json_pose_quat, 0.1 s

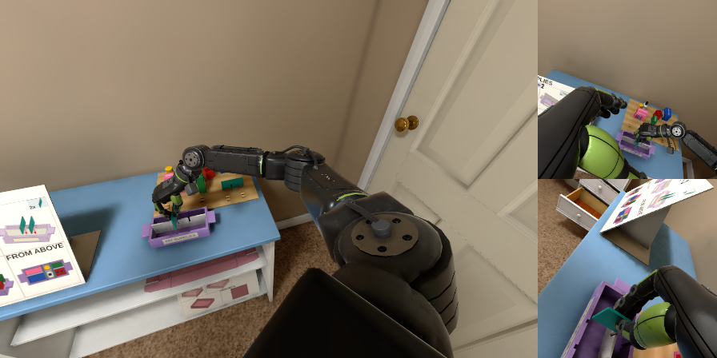R 587 -200 869, 1 9 -100, 60 80 8, 0, tips 15 39 124, 23 53 125, 7 53 125, -11 42 56, -22 42 51. L 441 82 1376, -12 -77 -62, -99 7 11, 96, tips 15 12 123, 21 -106 124, 4 -106 125, -13 -107 122, -28 -104 102. Base. Head -50 43. Camera 77 -64 1417, 47 -57 -68, -77 -64 0
{"right": {"position": [0.587, -0.200, 0.869], "rotation": [0.008, -0.314, -0.948, -0.046], "gripper": 0.000, "thumb": [0.015, 0.039, 0.124], "index": [0.023, 0.053, 0.125], "middle": [0.007, 0.053, 0.125], "ring": [-0.011, 0.042, 0.056], "little": [-0.022, 0.042, 0.051]}, "left": {"position": [0.441, 0.082, 1.376], "rotation": [0.350, 0.631, -0.642, 0.259], "gripper": 0.096, "thumb": [0.015, 0.012, 0.123], "index": [0.021, -0.106, 0.124], "middle": [0.004, -0.106, 0.125], "ring": [-0.013, -0.107, 0.122], "little": [-0.028, -0.104, 0.102]}, "base": [0.000, 0.000, 0.000], "head": [-0.878, 0.743]}

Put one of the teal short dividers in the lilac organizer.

{"right": {"position": [0.587, -0.199, 0.867], "thumb": [0.016, 0.052, 0.119], "index": [0.022, 0.045, 0.122], "middle": [0.006, 0.047, 0.122], "ring": [-0.010, 0.042, 0.056], "little": [-0.022, 0.041, 0.051]}, "left": {"position": [0.440, 0.082, 1.376]}}
